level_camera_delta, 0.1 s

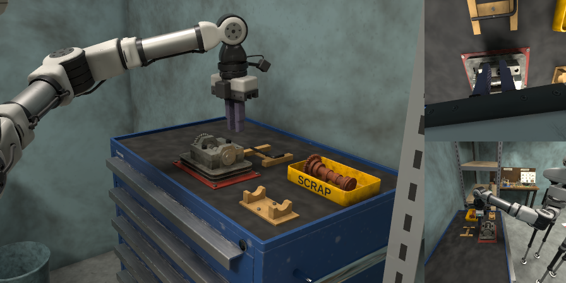R 54 295 983, 6 100 3, 66 -1 -75, 17. Base. Camera 1357, 0 32 95, 100 1 0

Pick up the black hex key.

R520504521500446490500 B500500500
